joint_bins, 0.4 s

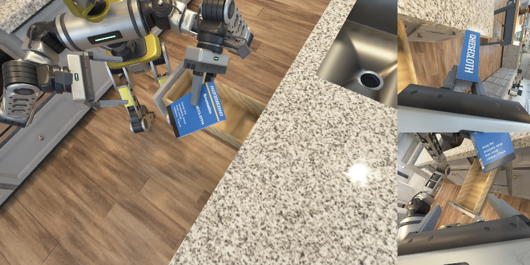R joints 83 20 -48 102 -70 76 11, 362 71 1076, -16 82 -54, 91 -9 -40, 110. L joints 67 56 -17 109 -98 97 75, 477 279 1073, 65 -38 -66, 30 -67 68, 29. Torso joints 272. Camera 741 264 1503, -38 -1 -93, 19 98 -9

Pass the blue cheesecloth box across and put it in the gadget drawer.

128 128 128 128 128 128 128 255 51 147 212 186 180 104 183 63 128
